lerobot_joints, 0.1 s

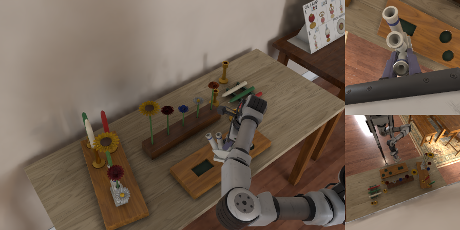R joints -69 102 78 126 91 94 -94, 669 64 245, 25 18 -95, 60 -80 0, 21. Torso joints 628. Base. Camera 166 688 1202, 56 -42 -72, -61 -80 -1
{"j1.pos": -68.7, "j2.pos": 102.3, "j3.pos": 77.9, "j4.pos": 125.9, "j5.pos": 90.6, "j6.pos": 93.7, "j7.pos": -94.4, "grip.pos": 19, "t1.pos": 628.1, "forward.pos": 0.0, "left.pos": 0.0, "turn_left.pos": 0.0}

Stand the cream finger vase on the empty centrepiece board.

{"j1.pos": -67.3, "j2.pos": 102.4, "j3.pos": 81.7, "j4.pos": 124.5, "j5.pos": 92.2, "j6.pos": 94.5, "j7.pos": -105.9, "grip.pos": 0, "t1.pos": 628.1, "forward.pos": 0.0, "left.pos": 0.1, "turn_left.pos": 0.0}
